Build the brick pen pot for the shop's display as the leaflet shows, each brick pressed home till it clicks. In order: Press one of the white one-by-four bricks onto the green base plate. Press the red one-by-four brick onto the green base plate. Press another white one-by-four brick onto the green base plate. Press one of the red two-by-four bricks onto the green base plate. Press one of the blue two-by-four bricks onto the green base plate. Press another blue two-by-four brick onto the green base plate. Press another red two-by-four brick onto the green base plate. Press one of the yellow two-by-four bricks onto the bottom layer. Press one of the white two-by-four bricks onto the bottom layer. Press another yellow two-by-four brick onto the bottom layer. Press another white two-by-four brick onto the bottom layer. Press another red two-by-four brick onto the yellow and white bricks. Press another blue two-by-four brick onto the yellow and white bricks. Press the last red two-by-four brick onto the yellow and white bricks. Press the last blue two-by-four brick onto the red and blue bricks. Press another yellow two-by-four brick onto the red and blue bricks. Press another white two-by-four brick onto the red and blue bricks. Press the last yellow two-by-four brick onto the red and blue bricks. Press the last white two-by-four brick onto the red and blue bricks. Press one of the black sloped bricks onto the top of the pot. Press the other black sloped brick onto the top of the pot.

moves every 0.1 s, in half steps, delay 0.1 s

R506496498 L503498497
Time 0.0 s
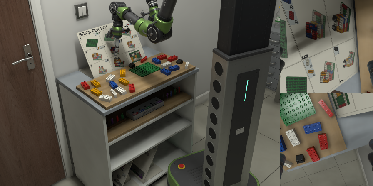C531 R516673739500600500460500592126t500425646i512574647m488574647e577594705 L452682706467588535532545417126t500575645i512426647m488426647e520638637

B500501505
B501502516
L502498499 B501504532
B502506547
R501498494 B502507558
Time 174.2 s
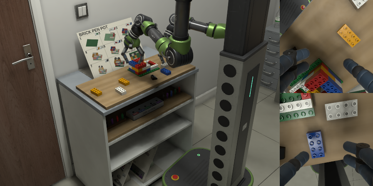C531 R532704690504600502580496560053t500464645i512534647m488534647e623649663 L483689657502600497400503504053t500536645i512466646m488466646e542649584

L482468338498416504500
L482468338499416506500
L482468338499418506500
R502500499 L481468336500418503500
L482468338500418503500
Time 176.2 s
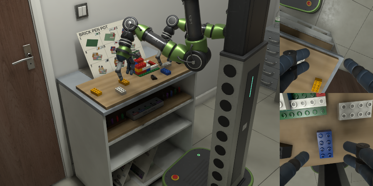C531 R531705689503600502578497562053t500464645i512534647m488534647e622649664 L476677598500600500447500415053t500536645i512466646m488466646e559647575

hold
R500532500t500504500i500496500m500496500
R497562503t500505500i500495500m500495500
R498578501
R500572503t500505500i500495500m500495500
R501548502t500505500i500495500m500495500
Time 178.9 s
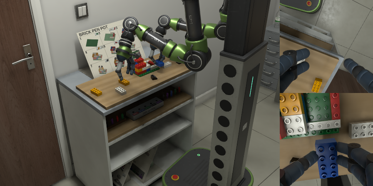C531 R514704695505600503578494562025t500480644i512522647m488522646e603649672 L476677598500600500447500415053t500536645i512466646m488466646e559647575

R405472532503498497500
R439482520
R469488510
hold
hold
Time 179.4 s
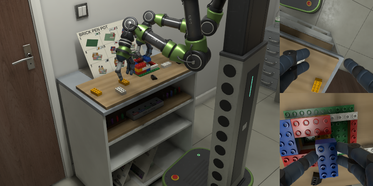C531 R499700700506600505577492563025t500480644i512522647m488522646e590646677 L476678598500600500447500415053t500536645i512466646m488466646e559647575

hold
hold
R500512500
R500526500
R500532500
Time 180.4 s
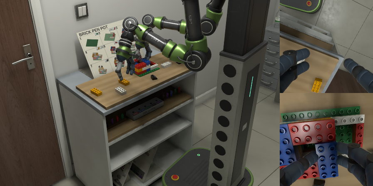C531 R498706700506600505577492563025t500480644i512522646m488522647e589645677 L476677597500600500447500415053t500536645i512466646m488466646e559647575

hold
hold
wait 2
R503508500504500502500
R502514499509498505500
R503522497514498507500
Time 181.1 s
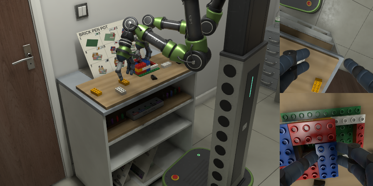C531 R498706700506600505577492563025t500480644i512522647m488522646e589645677 L476678597500600500447500415053t500536645i512466646m488466646e559647575

R506528498516498507500
R506530498512500505500
R506534498508500504500t500530485i500473489m500474490
L498500501
hold
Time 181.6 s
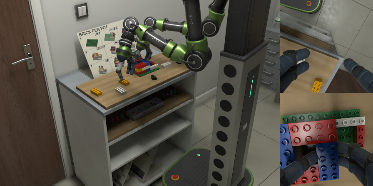C531 R498708700501599514577490563025t500481643i512523647m488523646e592646675 L477677597500600500447500415053t500536645i512466646m488466646e559647575

hold
hold
R505514503496500495500t500514495i500485496m500485496
R504502505493500495500t500499500i500499500m500499500
R504498505488500492500t500499500i500501500m500501500
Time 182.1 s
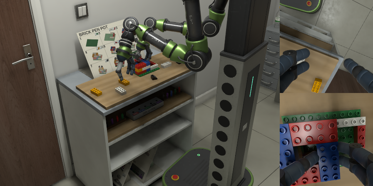C531 R498708700502599513577490563026t500481643i512524647m488524646e592646675 L477678597500600500447500415053t500536645i512466646m488466646e559647575

R501494504486500493500t500498500i500503500m500502500
R503490503486500493500t500498500i500504500m500504500
R501482502489500496500t500492501i500508500m500508500
R502466496t500486502i500509500m500509500
R492452484
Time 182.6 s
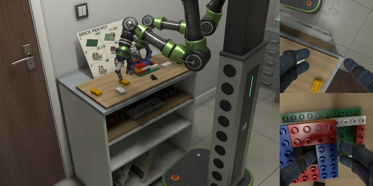C531 R498706701506600505577492563042t500472644i512531647m488531646e589645677 L476677598500600500447500415053t500536645i512466646m488466646e559647575

R465456448497498500500
R436470410497496503500i500501500
R415492379497494503500
R405506363498494504500
R401516356498494504500
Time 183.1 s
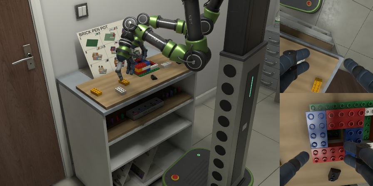C531 R486701684505600504575493565053t500464645i512535647m488535646e581643675 L476677598500600500447500415053t500536645i512466646m488466646e559647575

R405518358497494505500
R415518373497494505500
R430514394
R455510431497496503500
R476504462
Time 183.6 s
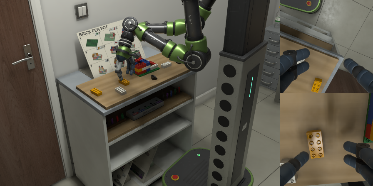C531 R470704661503600503573495568053t500464645i512535647m488535646e567637669 L476678597500600500447500415053t500536645i512466646m488466646e559647575

hold
hold
hold
hold
R503532500t500504501i500496500m500496501
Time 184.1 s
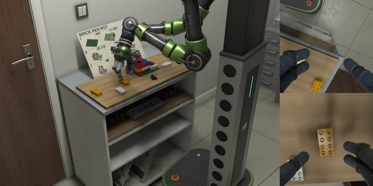C531 R469705659503600502573496569053t500464645i512535647m488535646e566636668 L476678597500600500447500415053t500536645i512466646m488466646e559647575

R503562500i500495500
R506578501t500505500i500495500m500495500
R504570502t500505500i500494500m500494500
R504548502t500505500i500494500m500494500
Rt500505500i500494500m500495500
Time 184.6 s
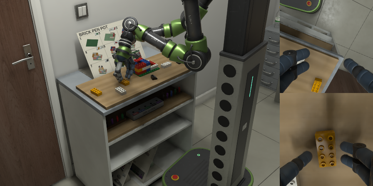C531 R469717659503600502573496569040t500471646i512528647m488528647e563634668 L476678597500600500447500415053t500536645i512466646m488466646e559647575

R503508500t500505500i500494500m500494500
Rt500505500i500494500m500494500
Rt500505500i500494500m500494500
R503494500t500502500i500494500m500494500
R503476500t500507498i500495498m500495498
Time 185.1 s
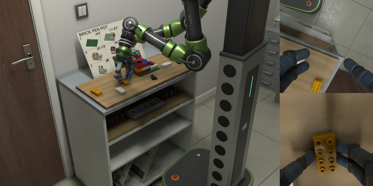C531 R469718659503600502573497569029t500476646i512521647m488521647e562634668 L476678597500600500447500415053t500536645i512466646m488466646e559647575

R503458500t500519492i500486494m500486494
R503458500t500531485i500477490m500478490
R504472499t500533483i500475489m500475489
Rt500531484i500474489
Rt500530485m500474489
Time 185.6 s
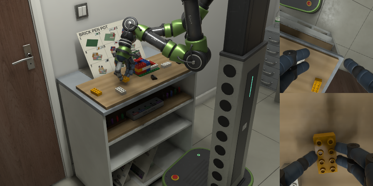C531 R469712659503600502573497569025t500479644i512521646m488521646e565635668 L476678597500600500447500415053t500536645i512466646m488466646e559647575

hold
hold
R511474517501502502500
R522450536
R543436574500504500500
R564436605502506499500
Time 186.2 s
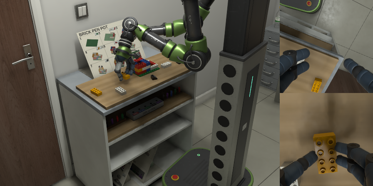C531 R471706663502600502573497568025t500479644i512521646m488521646e569638670 L476678597500600500447500415053t500536645i512466646m488466646e559647575

R577444631
R585452643503506497500
R589458647502506496500
R587464646502508496500
R579474629
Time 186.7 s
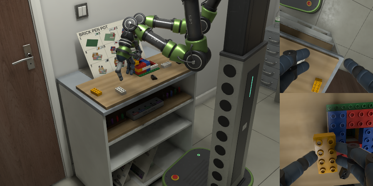C531 R487697690503600503576496565025t500479644i512521646m488521646e582643677 L476678598500600500447500415053t500536645i512466646m488466646e559647575

R567484608503506497500
R546492571
R526498538
hold
hold
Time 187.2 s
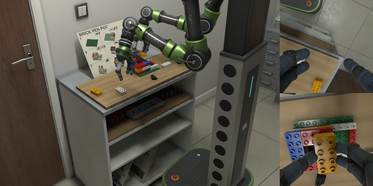C531 R495695705504600504578494563025t500479644i512521646m488521646e586644679 L476677598500600500447500415053t500536645i512466646m488466646e559647575

hold
hold
R503512500
R503524500
R503530500
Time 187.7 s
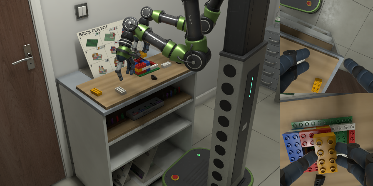C531 R495697705505600504578494563025t500479644i512521646m488521646e586644679 L476678597500600500447500415053t500536645i512466646m488466646e559647575

R502530499
R502524499
R502518499
R502512499
hold
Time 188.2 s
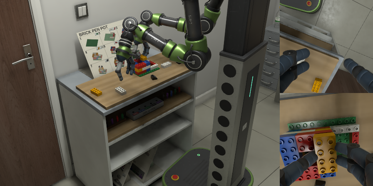C531 R495701705505600504578494563025t500479644i512521646m488521646e586644679 L476678597500600500447500415053t500536645i512466646m488466646e559647575

hold
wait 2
R503508500502500499500
R504516499
R504522499503500497500
R506526498502500496500t500529487i500473488
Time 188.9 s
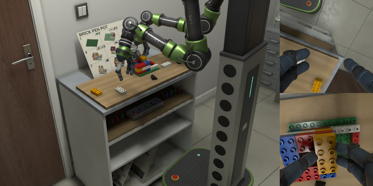C531 R495702705505600505578493562025t500479644i512521646m488521646e586644679 L476677597500600500447500415053t500536645i512466646m488466646e559647575

R506530498502500496500
R509534498t500529485i500474489
R509530498
hold
hold
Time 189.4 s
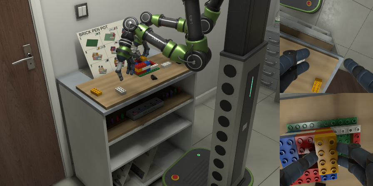C531 R495703705505600506578492562025t500480643i512522646m488522646e585644679 L477677597500600500447500415053t500536645i512466646m488466646e559647575

hold
R507516499t500515495i500486496m500486496
R506504501497500500500t500500501i500499500m500499500
R504498502t500499500i500501500m500501500
R504496502496500501500t500497500i500502500m500502500
R504492502497500503500t500497500i500503500m500503500
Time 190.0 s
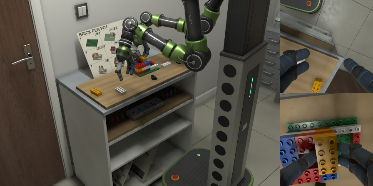C531 R495703705506600505578492563029t500477643i512524646m488524646e585644679 L476678598500600500447500415053t500536645i512466646m488466646e559647575

R503486500t500491501i500509500m500509500
R502470493t500486502i500510500m500510500
R496456480t500489502
R477458441t500495501
R458470397498500501500
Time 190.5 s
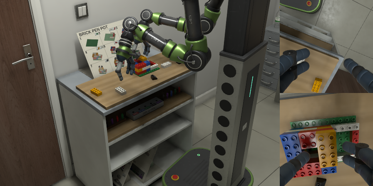C531 R494697702504600504578494563052t500464645i512534646m488534646e586644679 L476677598500600500447500415053t500536645i512466646m488466646e559647575

R443490363
R437506347
R438518341498502501500
R438522338
R437522339
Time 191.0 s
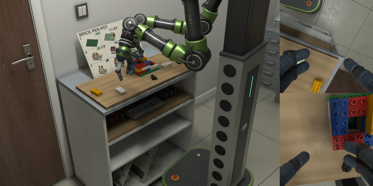C531 R484698677505600504578494562053t500465645i512534646m488534646e581643673 L476678597500600500447500415053t500536645i512466646m488466646e559647575

R437522339497500503500
R437524339
R439524342498500504500
R446520357498500504500
R457516382
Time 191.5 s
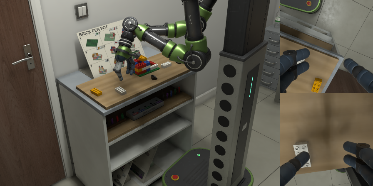C531 R470703643504600503578495562053t500465645i512534646m488534646e567636662 L476678597500600500447500415053t500536645i512466646m488466646e559647575

R473510424
R487504459
hold
hold
R503498500498500501500
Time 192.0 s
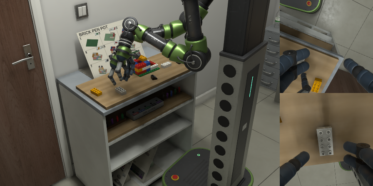C531 R466704633503600503578496562053t500465645i512534646m488534646e562633658 L476678597500600500447500415053t500536645i512466646m488466646e559647575

hold
hold
R503532500t500504500i500496500m500496500
R503562503i500495500
R504578502t500505500m500495500
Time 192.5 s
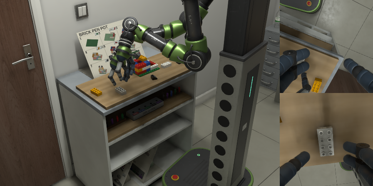C531 R466708633503600502578496562048t500467645i512532646m488532646e561632658 L476678597500600500447500415053t500536645i512466646m488466646e559647575

R503570503t500504500i500495500m500495500
R503546500t500504500i500496500
Rt500504500i500496500m500496500
R503508500t500504500i500496500m500496500
Rt500504500i500496500m500496500
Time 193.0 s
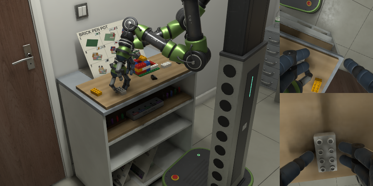C531 R466718633503600502578496562036t500473645i512526646m488526646e557629657 L476678597500600500447500415053t500536645i512466646m488466646e559647575

Rt500504500i500496500m500496500
R503494500t500504500i500496500m500496500
R503476500t500504500i500496500m500496500
R503456500t500499500i500501500m500496500
R502458499t500511497i500492498m500492498
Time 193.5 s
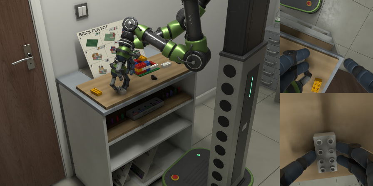C531 R466715633503600502578497562029t500476645i512523647m488522647e559631657 L476678597500600500447500415053t500536645i512466646m488466646e559647575

R503470500t500523490i500482494m500483494
Rt500533483i500475490m500476490
hold
Rt500530485i500474489m500474489
Rt500529486
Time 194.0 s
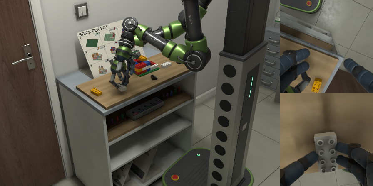C531 R466712633503600502578497562025t500480644i512522646m488522646e560632658 L476678597500600500447500415053t500536645i512466646m488466646e559647575

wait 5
R506480511500480500500
R508464522497456500500
R514458538497426500500
R515464550494404499500
R518474556496388501500
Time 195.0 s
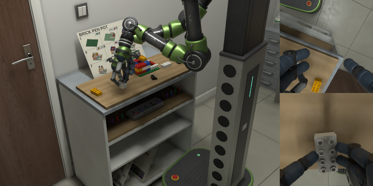C531 R467707637502600502561497579025t500480644i512522646m488522646e560632661 L476678597500600500447500415053t500536645i512466646m488466646e559647575

R517480558494380502500
R519486560494376502500
R519484560496376501500
R521486560496376501500
R523484559497376500500
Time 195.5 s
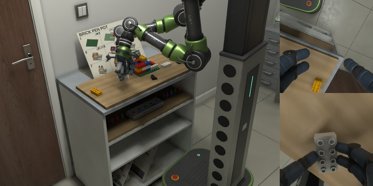C531 R470704649499600501484499599025t500480644i512522646m488522646e550624667 L476678597500600500447500415053t500536645i512466646m488466646e559647575

R524486560497378500500
R526484559500378500500
R527484561500378500500
R527484561500376500500
R523486562502376499500
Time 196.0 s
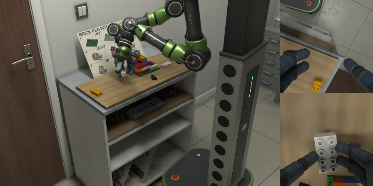C531 R473702660497600498417499555025t500480644i512522646m488522646e540613669 L476678597500600500447500415053t500536645i512466646m488466646e559647575

R517486561502376499500
R514488561500376497500t500528487i500473489m500473488
R511488561502376496500
R513488562500376497500
R516488563502376499500
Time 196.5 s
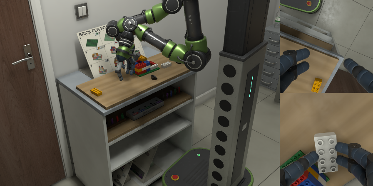C531 R475700672500600496403498475025t500480644i512522646m488521646e540612668 L476678597500600500447500415053t500536645i512466646m488466646e559647575

R518486563500376500500
R523486562501376502500
R524486563500376503500
R524486563498376504500
R524486563498376504500
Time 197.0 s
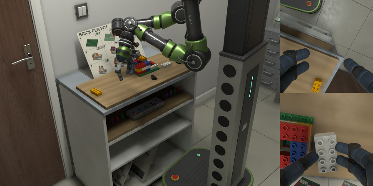C531 R478698684503600494454496411025t500479644i512522646m488521646e556629669 L476678597500600500447500415053t500536645i512466646m488466646e559647575

R524486563497378505500
R524486563497378505500
R521488563496380508500
R518488556498392507500
R516490547498410507500
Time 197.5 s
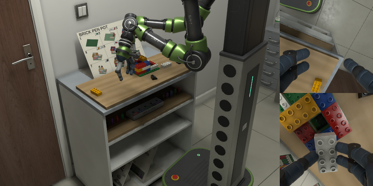C531 R482696695505600493534492406025t500479644i512522646m488521646e572639673 L476678597500600500447500415053t500536645i512466646m488466646e559647575

R510492531499440506500
hold
hold
hold
hold
